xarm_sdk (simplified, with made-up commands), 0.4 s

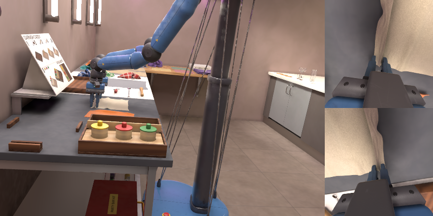R 583 -126 864, 3 1 -100, 99 17 3, 13. L 548 80 864, 3 1 -100, -98 -17 -3, 20. Base. Camera 120 1554 1286, 3 -97 -26, -99 -6 10
right.set_servo_cartesian([583.0, -126.4, 863.7, 178.4, 0.0, 99.8])
right.set_gripper_position(115)
left.set_servo_cartesian([548.4, 80.2, 863.8, -178.2, 0.1, -80.2])
left.set_gripper_position(178)
base.move(0.0, 0.0, 0.0)

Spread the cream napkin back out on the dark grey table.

right.set_servo_cartesian([582.1, -126.6, 861.5, 178.7, -0.1, 99.8])
right.set_gripper_position(326)
left.set_servo_cartesian([546.7, 80.3, 860.4, -178.5, 0.2, -80.1])
left.set_gripper_position(327)
base.move(0.4, 0.0, 0.0)
